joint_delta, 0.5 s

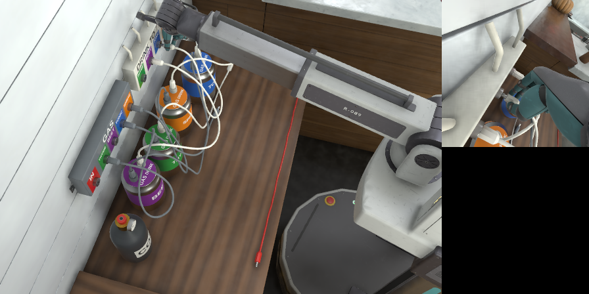R joints -6 95 256 -25 -82 84, 849 15 1067, 12 21 -97, 28 -94 -17, 12, tips 15 35 122, 24 61 123, 6 62 123, -8 29 63, -17 31 56. Torso joints 709. Base. Camera 194 771 2155, 26 -42 -87, -85 -53 0

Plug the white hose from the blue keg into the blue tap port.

R498499507498500514488t504522491i498488497m500490496r500500499l500500501 B500500500
